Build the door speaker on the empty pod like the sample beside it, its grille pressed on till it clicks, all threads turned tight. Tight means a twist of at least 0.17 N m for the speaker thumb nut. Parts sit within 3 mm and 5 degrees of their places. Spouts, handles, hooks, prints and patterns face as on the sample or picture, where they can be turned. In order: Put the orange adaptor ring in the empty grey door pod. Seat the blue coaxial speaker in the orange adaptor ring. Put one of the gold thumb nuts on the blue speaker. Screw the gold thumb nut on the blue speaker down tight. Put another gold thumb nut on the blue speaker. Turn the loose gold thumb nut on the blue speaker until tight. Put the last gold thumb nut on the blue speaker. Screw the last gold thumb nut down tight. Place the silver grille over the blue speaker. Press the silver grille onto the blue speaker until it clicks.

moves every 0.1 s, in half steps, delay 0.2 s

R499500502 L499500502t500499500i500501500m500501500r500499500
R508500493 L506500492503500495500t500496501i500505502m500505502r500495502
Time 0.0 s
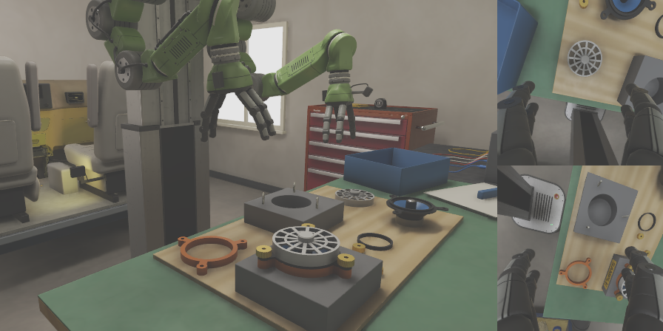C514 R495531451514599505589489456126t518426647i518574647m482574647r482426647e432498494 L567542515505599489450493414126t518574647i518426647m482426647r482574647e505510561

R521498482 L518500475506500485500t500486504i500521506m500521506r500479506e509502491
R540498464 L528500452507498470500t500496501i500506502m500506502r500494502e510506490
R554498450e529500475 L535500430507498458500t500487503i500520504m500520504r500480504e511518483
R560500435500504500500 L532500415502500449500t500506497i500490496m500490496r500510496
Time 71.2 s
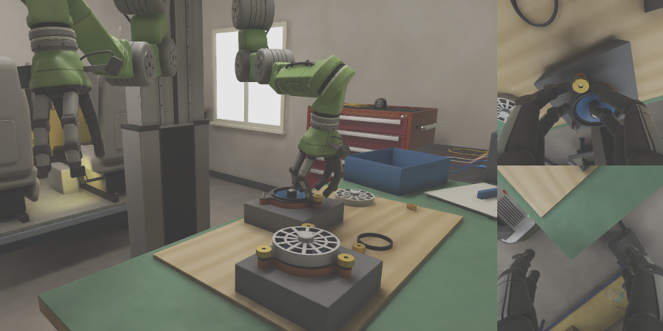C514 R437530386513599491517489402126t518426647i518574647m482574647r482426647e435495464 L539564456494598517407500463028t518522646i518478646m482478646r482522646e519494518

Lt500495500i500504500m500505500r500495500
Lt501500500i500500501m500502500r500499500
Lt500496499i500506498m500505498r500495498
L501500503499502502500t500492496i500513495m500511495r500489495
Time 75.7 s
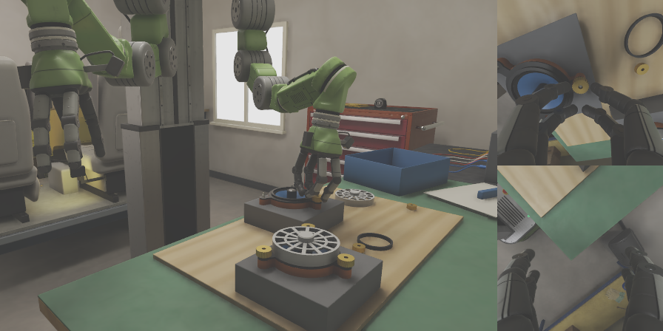C514 R437530386513599491517489402126t518426647i518574647m482574647r482426647e435495464 L538564449487599489565500424028t519522646i518478647m482488644r482512644e518512527

L513498498498384499500t500501500m500494502r500506502
L513498500498382499500t500501500
L514498503500382500500m500498501r500502501
L513500505499390502500
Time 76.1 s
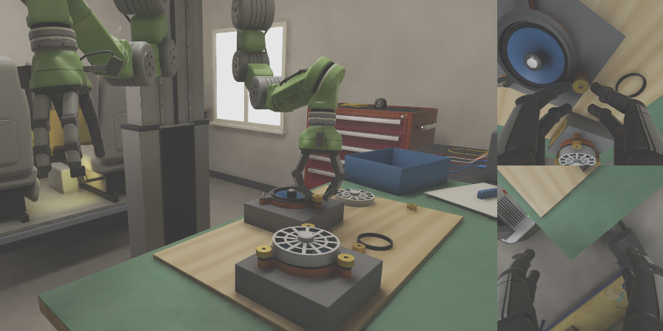C514 R437530386513599492517489402126t518426647i518574647m482574647r482426647e435495464 L541564447500598483600500497028t519522646i518478647m482479646r482521646e515512530

L509500505500430500500
hold
L501498503500496500500
hold
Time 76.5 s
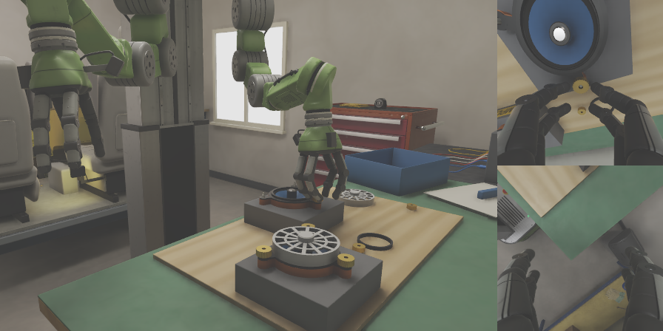C514 R437530386513599491517489402126t518426647i518574647m482574647r482426647e435495464 L543564448508599485588500547028t519522646i518478647m482478647r482522647e514511530

Lt500498500i500503500m500503500r500497500
L499502502500498500500t500495500i500505500m500505500r500495500
L501506503m500505500
L500506504t500496500i500505500m500505500r500495500
Lt500501500i500501500m500505500r500495500
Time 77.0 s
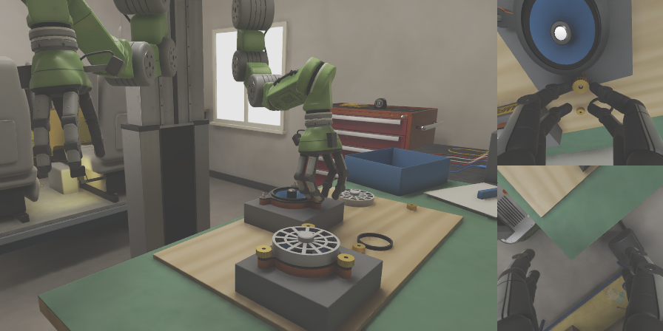C514 R437530386513599491517489402126t518426647i518574647m482574647r482426647e435495464 L543564448508599485588500548021t519519647i518482647m482482647r482518647e514511530

Lm500505500r500495500
Lm500505500r500495500
Lm500506500r500495500
Lm500506500r500495500
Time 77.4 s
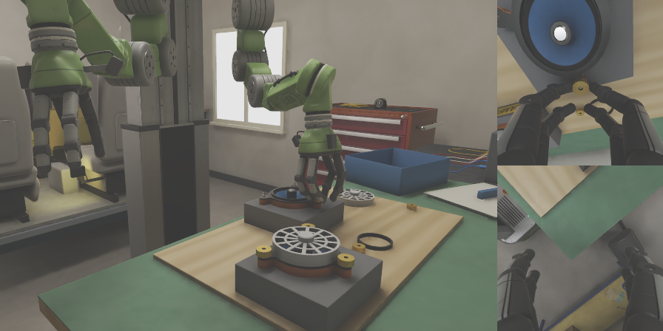C514 R437530386513599491517489402126t518426647i518574647m482574647r482426647e435495464 L543565448508599485588500548022t519520647i518482647m482487647r482513647e514511530

Lm500506500r500495500
Lm500505500r500495500
Lt500492498i500513496m500511495r500489495
L499498502498502499500t500475489i500535481m500532478r500468479
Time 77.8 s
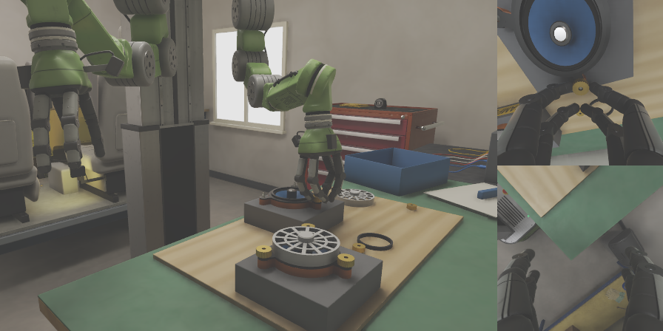C514 R437530386513599491517489402126t518426647i518574647m482574647r482426647e435495464 L543565448508599485588500548022t519520647i518482647m482493647r482507647e514511531

L499498502498510499500t500463477i500550462m500546457r500454458
L497498501500524500500t500460472i500553454m500548450r500452451
L493498501500560500500t499460472i500553455m500548451r500452452
L488498501500596500500t499461474m500548452
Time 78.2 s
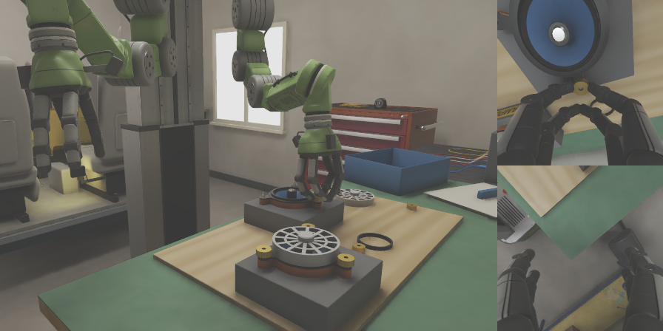C514 R437530386513599491517489402126t518426647i518574647m482574647r482426647e435495464 L542565448507598484591500541016t519516645i518484646m482496645r482505645e514511531

L485498503500614500500r500452453
Re501498498 L484496505500618500500e514508487
L485496508500620500500
L488498509500612500500
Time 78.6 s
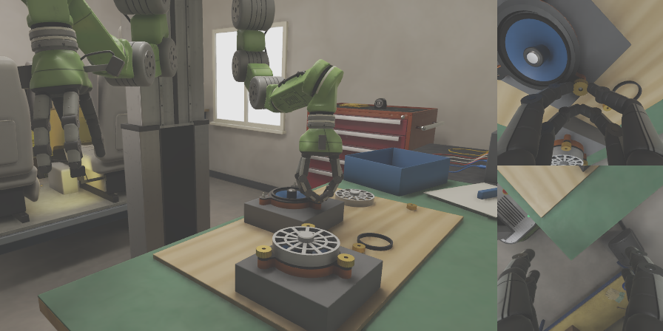C514 R437530386513599491517489402126t518426647i518574647m482574647r482426647e435495464 L540565448495598484595500469016t518516645i518484646m482496645r482505645e516513530

L492498507500574500500
hold
L498496504
hold
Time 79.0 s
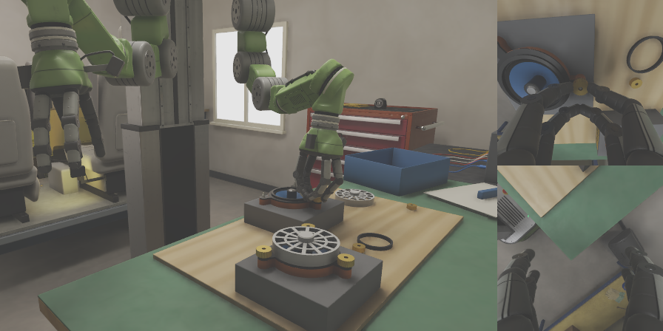C514 R437530386513599491517489402126t518426647i518574647m482574647r482426647e435494464 L538565449487598489566500425016t519516645i518484646m482496645r482505645e518513527

L498498504500504500500
L497496505500524500500
L496496507500540500500
L497498505500532500500
hold
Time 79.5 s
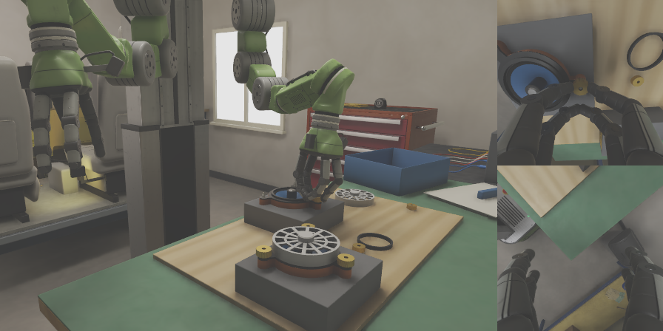C514 R437530386513599492517489402126t518426647i518574647m482574647r482426647e435494464 L537565449486598490558501419016t519516645i518484646m482496645r482505645e518512526

L498496504498504499500
hold
hold
L498498504500524500500
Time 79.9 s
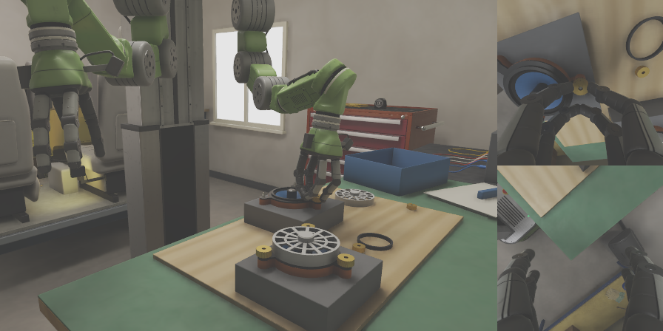C514 R437530386513599491517489402126t518426647i518574647m482574647r482426647e435494464 L537565449485598491550500413016t519516645i518484646m482496645r482505645e518513526

L496498507500542500500
L499496506500534500500
hold
L497498501500504500500
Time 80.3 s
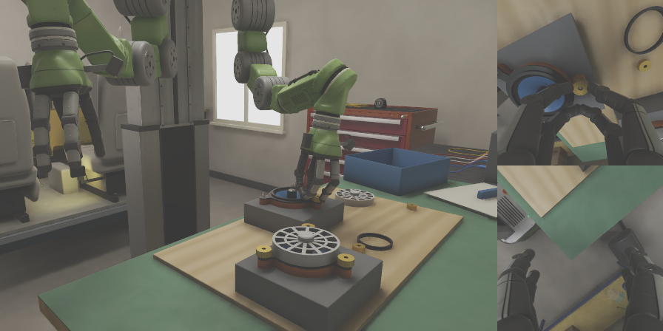C514 R437530386513599491517489402126t518426647i518574647m482574647r482426647e435494464 L537565450483598494533500406014t519515645i518485646m482496645r482505645e519512525

Lt500465478i500549461m500545458r500455459
Lt500471484i500543472m500539469r500461470
L497496501500492500500t500489496i500517493m500516492r500484492
L499496502500486500500t499500500i500500501m500500501r500500501
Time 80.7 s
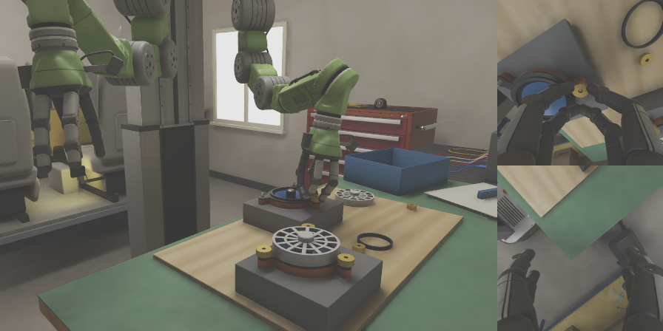C514 R437530386513599491517489402126t518426647i518574647m482574647r482426647e435494464 L537565450483598495531501405014t519515645i518485646m482496645r482505645e519512525

L499498502498488499500t500501500i500499500m500499500r500501500
L499496502498494499500t500501499i500499499m500499499r500501499
L499480502500494500500t500501499i500499499m500499499r500501499
L502464501499484502500t500505500i500496500m500494500r500506500
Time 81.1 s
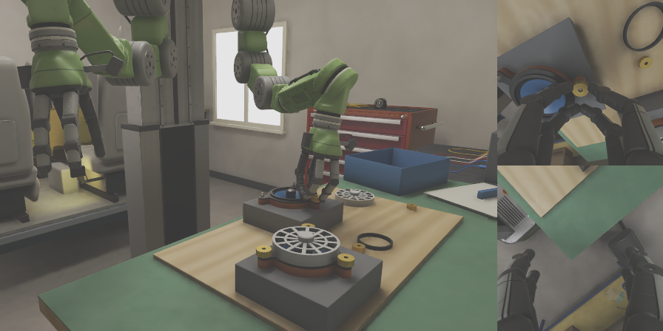C514 R437530386513599492517489402126t518426647i518574647m482574647r482426647e435494464 L537565450484598494538500407020t519518646i518482647m482494646r482507646e518512525

L506460501498458504500t500512501i500490500m500482501r500518501
L509466500498430508500t500510501i500492500m500482501
L511478497499406515500t500505501m500485501r500514501
L509488491499392520500t500499500i500498500
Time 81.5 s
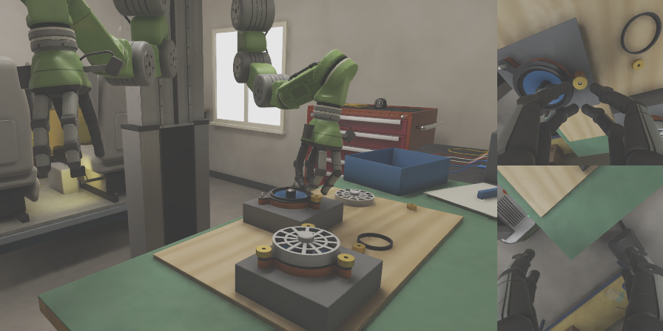C514 R437530386513599492517489402126t518426647i518574647m482574647r482426647e435494464 L538558449484598490556500417033t519526646i518477646m482484646r482517646e519510527

L508496489498386524500r500503500
L508500486496386528500t500499500
L508500481496386532500
L506498476497388539500
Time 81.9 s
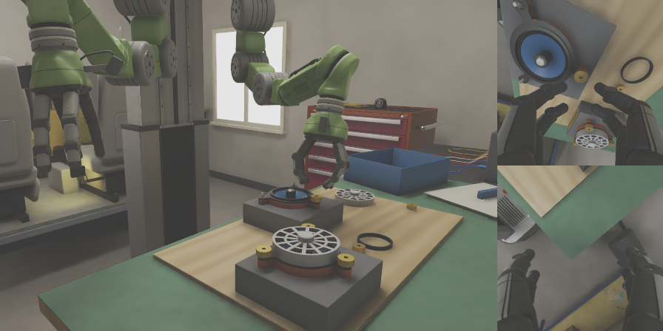C514 R437530386513599492517489402126t518426647i518574647m482574647r482426647e435494464 L540556446483595473598514488038t519527646i518473646m482474647r482527647e518510532

L507498474497390544500
L510498473498392546500
L513496471498394551500
L515492467497396555500
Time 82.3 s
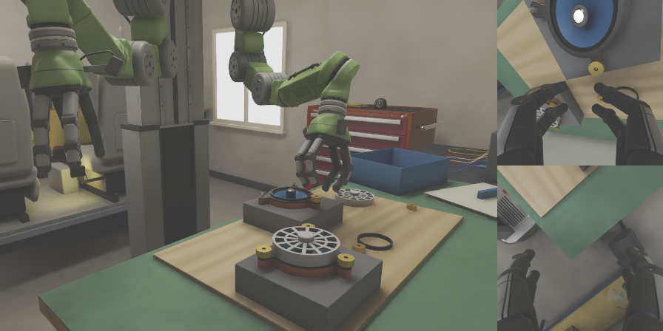C514 R437530386513599492517489402126t518426647i518574647m482574647r482426647e435494464 L541556441483590460577537551038t519527646i518473646m482473647r482527647e518509535

L518492467497398560500
L522490467496400562500
L527490467496404566500
L529490468498406572500
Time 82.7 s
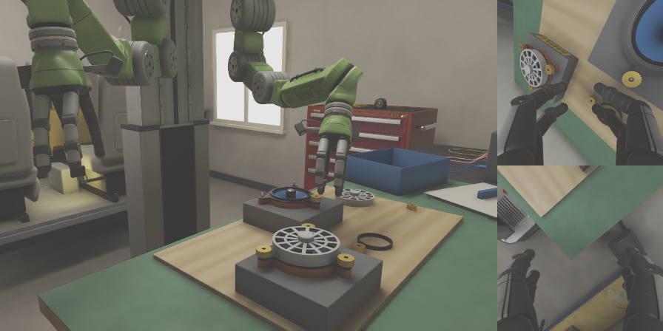C514 R437530386513599491517489402126t518426647i518574647m482574647r482426647e435494464 L544555433483583446505555583038t519527646i518473646m482473647r482527647e519508535

L532498470499410574500
L535510473498414576500
L536532476497422573500
L530554482497434564500
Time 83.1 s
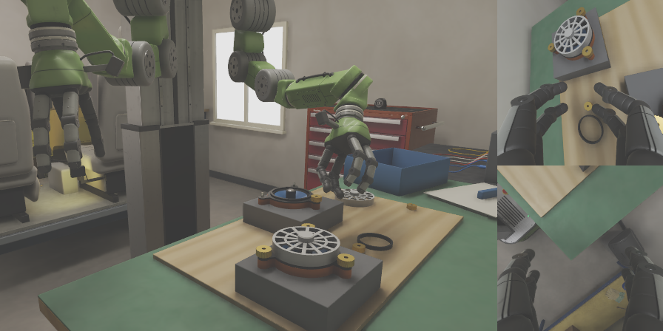C514 R437530386513599491517489402126t518426647i518574647m482574647r482426647e435494464 L551554426483573434429537560038t519527646i518473646m482473647r482527647e522507533

L522564489499454545500
L514566496497474526500
L504556500499490511500
L501542503500496504500
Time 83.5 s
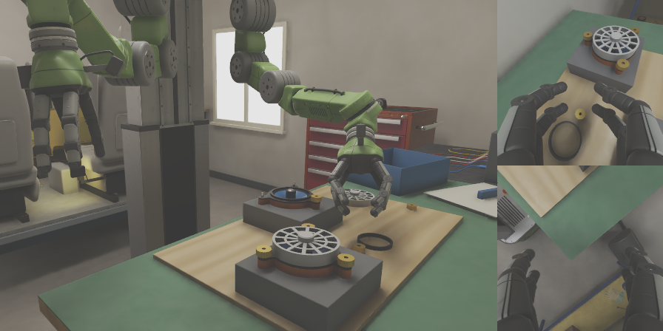C514 R437530386513599491517489402126t518426647i518574647m482574647r482426647e435494464 L557564421484566426403503524038t519527646i518473646m482473647r482527647e525509531

L501520503
hold
L498500504
hold
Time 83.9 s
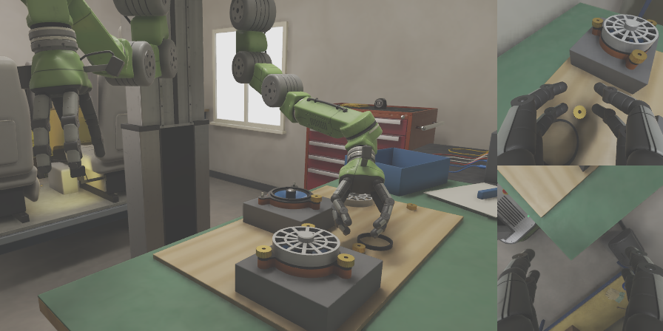C514 R437530386513599491517489402126t518426647i518574647m482574647r482426647e435494464 L557572421484565426402500521038t519527646i518473646m482473647r482527647e526511530

hold
hold
L500508500498500499500e504490493
L500518500
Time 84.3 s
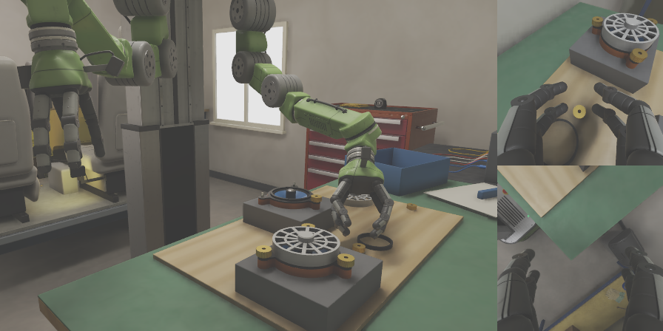C514 R437530386513599491517489402126t518426647i518574647m482574647r482426647e435494464 L557572421484565426402500521038t519527646i518473646m482473647r482527647e526511530

L499524502
L501526503
L502518501
L501514503
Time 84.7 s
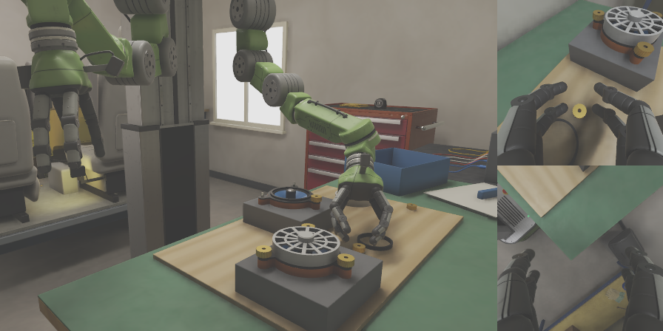C514 R437530386513599491517489402126t518426647i518574647m482574647r482426647e435494464 L557577421484564425402500521038t519527646i518473646m482473647r482527647e527510528

L498506504
L498502504
hold
hold
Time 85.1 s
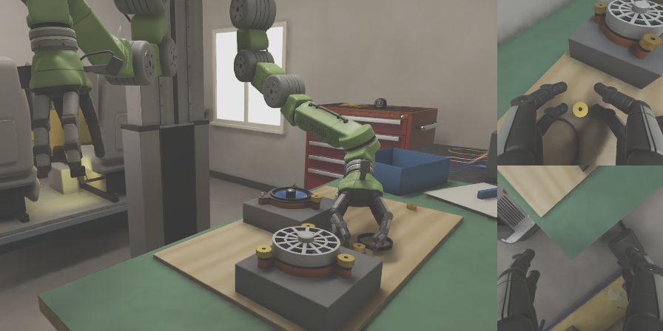C514 R437530386513599491517489402126t518426647i518574647m482574647r482426647e435494464 L557579421484564425402500521038t519527646i518473646m482473647r482527647e527511528

L501500503t500498500i500502500m500504500r500497500
L501502503t500492500i500508500m500509500r500492500
L501502503t500489500i500511500m500512500r500488500
Lt500490500i500510500m500506499r500493500
Lt500495500i500504500m500505499r500495500
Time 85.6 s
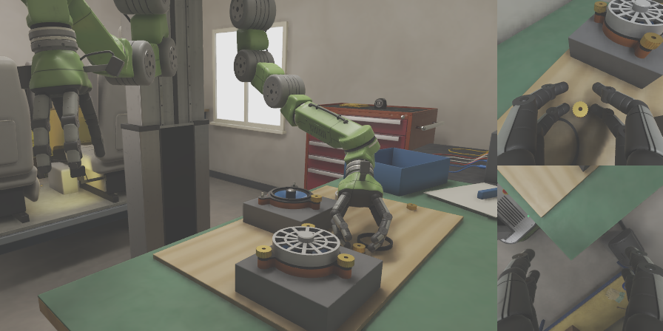C514 R437530386513599491517489402126t518426647i518574647m482574647r482426647e435494464 L557579421484564425402500521026t519521646i518479646m482480647r482521647e527511528

Lt499500500r500497499
Lt500498498i500504498m500509497r500492497
Lt500494497i500509496m500514495r500487495
Lt500493497i500511495m500516494r500485494
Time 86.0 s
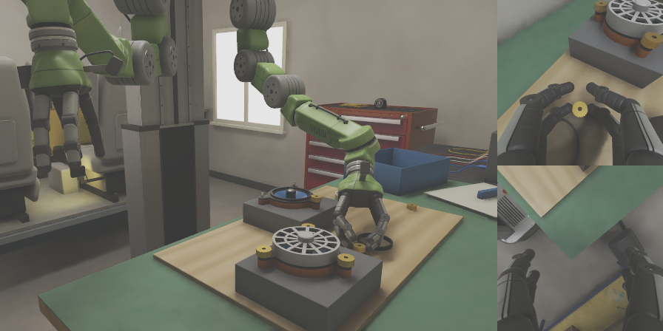C514 R437530386513599491517489402126t518426647i518574647m482574647r482426647e435494464 L557579421484564425402500521016t518516646i518484646m482482647r482519647e527511528

Li500508497
Lr500486495
hold
hold
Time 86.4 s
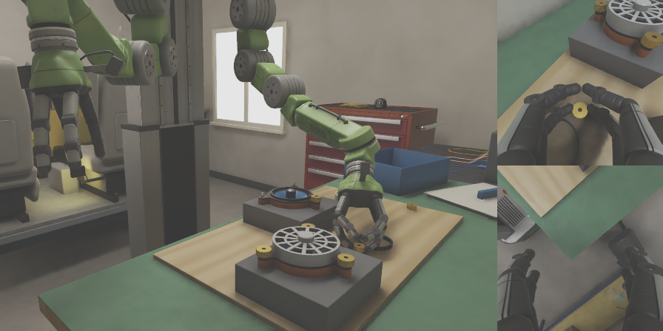C514 R437530386513599491517489402126t518426647i518574647m482574647r482426647e435494464 L557579421484564425402500521000t518509643i518494642m482483646r482518646e527511528

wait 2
R499492502 L500492504
R499480502e501482498 L500478504e500482500
R500462504e501466498 L501462503e501466498
R500450504e501456498 L500450500e501456498
R500450504e501456498 L498450504e501456498
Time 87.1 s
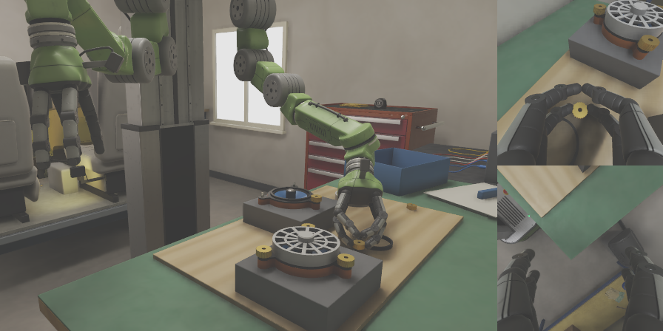C514 R437526386513599492517489402126t518426647i518574647m482574647r482426647e435490464 L557575421484564425402500521000t518509643i518494642m482483646r482518646e527508528

R499456502e501458498 L498456504e502456496
R499474502e500470500 L501472503e505466496
hold
hold
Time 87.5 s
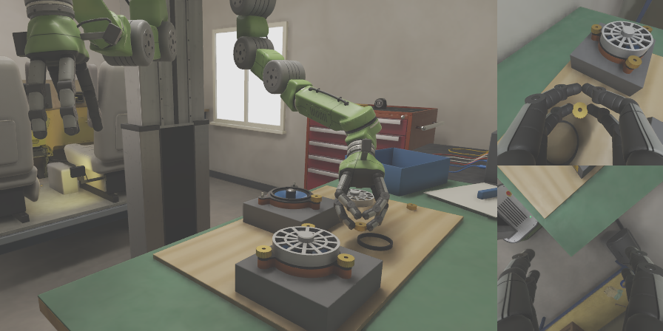C514 R437518386513599491517489402126t518426647i518574647m482574647r482426647e435482464 L557567421484564425402500521000t518509643i518494642m482483646r482518646e527499528

hold
hold
R500496504
L498488504
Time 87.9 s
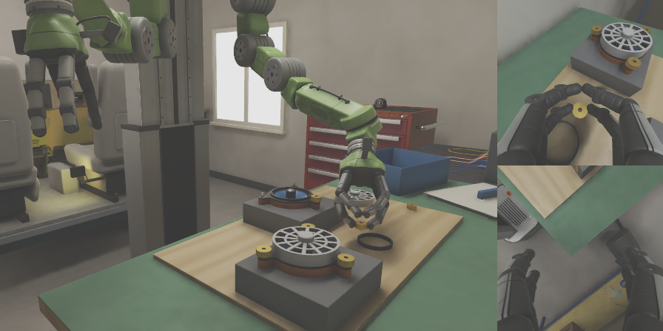C514 R437518386513599492517489402126t518426647i518574647m482574647r482426647e435482464 L557567421484564425402500521000t518509643i518494642m482483646r482518646e527499528

L498472504
L490456510
L473446522
L450450539
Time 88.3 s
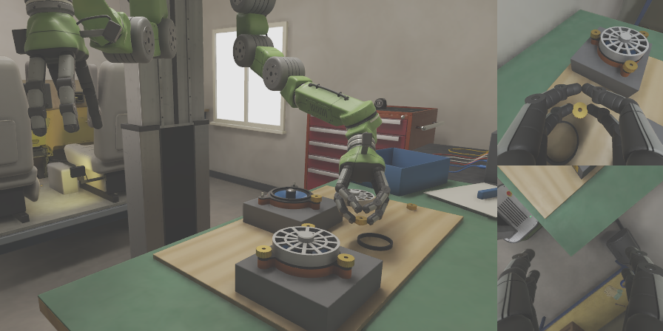C514 R437518386513599492517489402126t518426647i518574647m482574647r482426647e435482464 L556563422484564425402500521000t518509643i518494642m482483646r482518646e525498530

L427462556
L410478570
L401490574499502502500
L404496573
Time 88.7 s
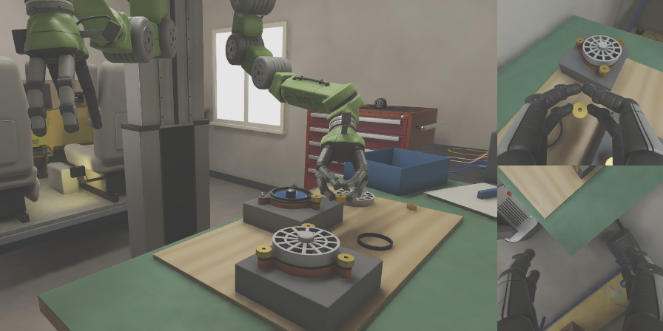C514 R437518386513599492517490402126t518426647i518574647m482574647r482426647e435482464 L543555432485565425402501521000t518509643i518494642m482483646r482518646e514498544

L405500571
L411502568
L419506561
L431508552
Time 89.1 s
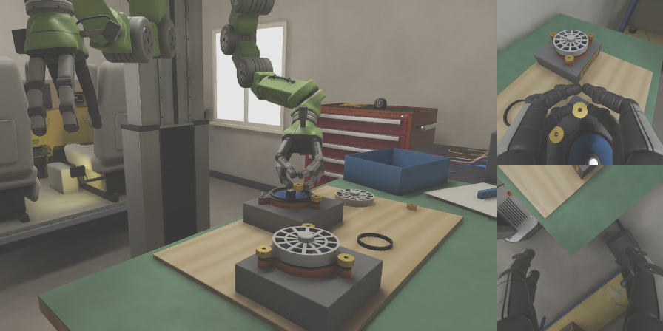C514 R437518386513599492517490402126t518426647i518574647m482574647r482426647e435482464 L522554447484564425402500521000t518509643i518494642m482483646r482518646e504497562

L443510542
Re500498500 L459512535e491504538
L474516523e496510525
L486514513e498510512
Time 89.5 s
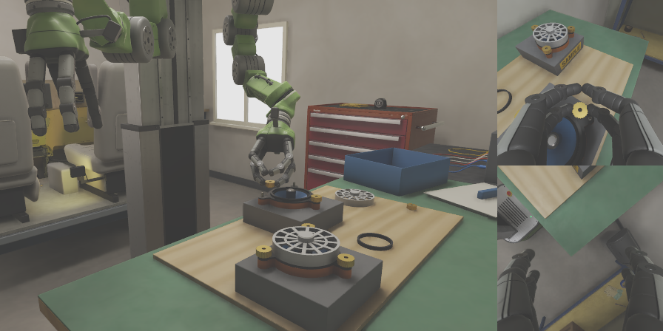C514 R437518386513599492517489402126t518426647i518574647m482574647r482426647e435482464 L511557455484564425402500522000t518509643i518494642m482483646r482518646e501496573

L494508506e500506504
Le500502500
hold
L499498502
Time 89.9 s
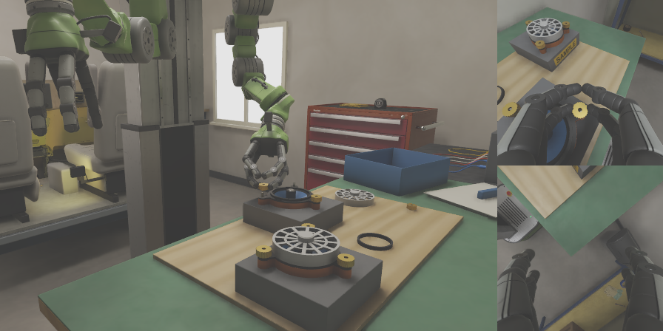C514 R437518386513599491517489402126t518426647i518574647m482574647r482426647e435482464 L510558456483564425402500522000t518509643i518494642m482483646r482518646e500497574

L497500501
L496502503
Re500498500 L496506503e501514503
L496508503e501516503
Re500498500 L499508502e500514500
